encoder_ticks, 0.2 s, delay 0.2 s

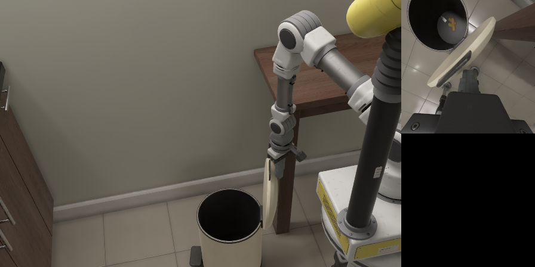R joints -28 65 0 114 -8 1 10, 357 178 579, 0 0 -100, 44 -90 0, 0. Torso joints 224. Camera -673 540 1864, 71 -8 -70, -18 -98 -7
1731,2787,2049,3346,1961,2058,2158,0,224

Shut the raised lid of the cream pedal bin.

1655,2798,2056,3237,1998,2155,2197,0,224
